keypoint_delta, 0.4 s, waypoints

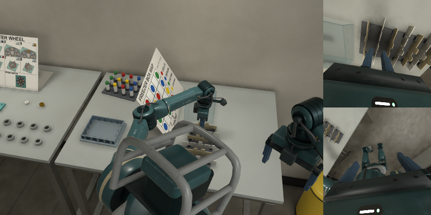R 311 676 479, 0 100 0, 69 0 -72, 110. L 169 1043 1013, 0 100 0, -21 0 -98, 24. Base. Camera 1122, -1 68 73, 100 2 0

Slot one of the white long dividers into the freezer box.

R500500500 L505537497500501502501500502 B500500500
